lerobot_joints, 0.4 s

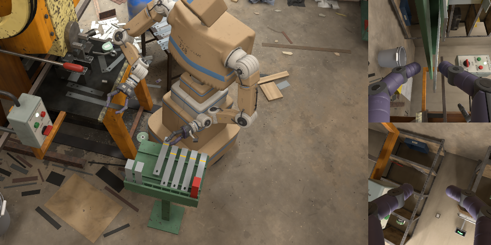R joints 52 28 -89 109 46 -65 -71, 532 -117 107, 90 12 -42, -28 90 -34, 42, tips 0 -30 146, 0 29 146. L joints 11 25 -80 88 68 -3 -153, 416 176 0, 99 -16 -4, 4 0 100, 22, tips 0 20 146, 0 -19 147. Torso joints 321. Base. Camera 1111 885 1655, -42 -37 -83, -71 70 5
{"right_j1.pos": 52.4, "right_j2.pos": 28.5, "right_j3.pos": -89.3, "right_j4.pos": 108.7, "right_j5.pos": 46.3, "right_j6.pos": -65.4, "right_j7.pos": -70.9, "right_grip.pos": 33, "right_thumb_x.pos": 0.0, "right_thumb_y.pos": -29.6, "right_thumb_z.pos": 145.7, "right_index_x.pos": 0.0, "right_index_y.pos": 29.1, "right_index_z.pos": 146.2, "left_j1.pos": 11.3, "left_j2.pos": 25.2, "left_j3.pos": -80.0, "left_j4.pos": 88.1, "left_j5.pos": 68.1, "left_j6.pos": -2.9, "left_j7.pos": -153.0, "left_grip.pos": 18, "left_thumb_x.pos": 0.0, "left_thumb_y.pos": 19.7, "left_thumb_z.pos": 145.9, "left_index_x.pos": 0.0, "left_index_y.pos": -19.3, "left_index_z.pos": 146.7, "t1.pos": 321.2, "forward.pos": 0.0, "left.pos": 0.0, "turn_left.pos": 0.0}

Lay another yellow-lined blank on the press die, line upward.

{"right_j1.pos": 52.3, "right_j2.pos": 28.5, "right_j3.pos": -89.3, "right_j4.pos": 108.8, "right_j5.pos": 46.3, "right_j6.pos": -65.3, "right_j7.pos": -70.9, "right_grip.pos": 33, "right_thumb_x.pos": 0.0, "right_thumb_y.pos": -29.5, "right_thumb_z.pos": 145.7, "right_index_x.pos": 0.0, "right_index_y.pos": 29.5, "right_index_z.pos": 146.1, "left_j1.pos": 15.3, "left_j2.pos": 33.9, "left_j3.pos": -82.7, "left_j4.pos": 87.9, "left_j5.pos": 59.3, "left_j6.pos": 4.6, "left_j7.pos": -144.0, "left_grip.pos": 6, "left_thumb_x.pos": 0.0, "left_thumb_y.pos": 11.5, "left_thumb_z.pos": 145.9, "left_index_x.pos": 0.0, "left_index_y.pos": -11.6, "left_index_z.pos": 146.8, "t1.pos": 321.2, "forward.pos": 0.0, "left.pos": 0.0, "turn_left.pos": 0.0}
